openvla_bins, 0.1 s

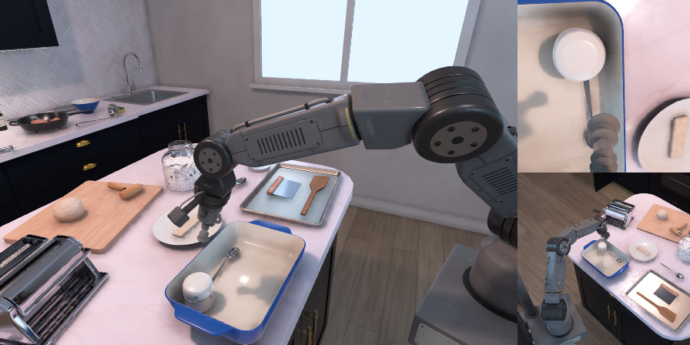R -115 135 635, -24 85 47, -93 -34 14, 40. Base. Camera 542, -2 -90 -43

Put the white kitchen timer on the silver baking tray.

126 140 125 126 127 126 255 128 128 128
